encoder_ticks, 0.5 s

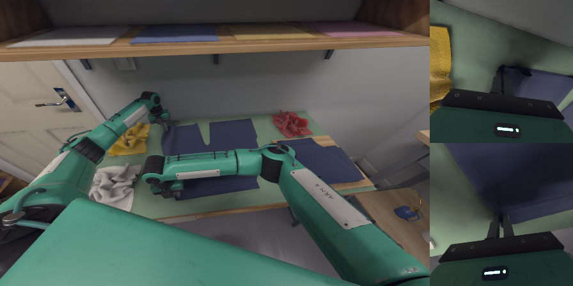R joints 69 -20 -99 87 70 -93 87, 321 245 835, 4 -9 -99, 38 -92 10, 9. L joints 52 48 -46 66 67 -89 36, 680 484 834, 4 -9 -100, 46 -88 10, 3. Torso joints 642. Base. Head 15 48. Camera 130 24 1431, 64 17 -74, 26 -97 0
2836,1819,918,3039,2843,990,3040,9,2641,2590,1524,2801,2806,1039,2456,3,642,0,0,2048,2219,2594

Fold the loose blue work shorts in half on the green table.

2851,1826,941,3060,2856,973,3045,6,2655,2614,1539,2855,2811,1009,2480,5,642,0,0,2048,2217,2594
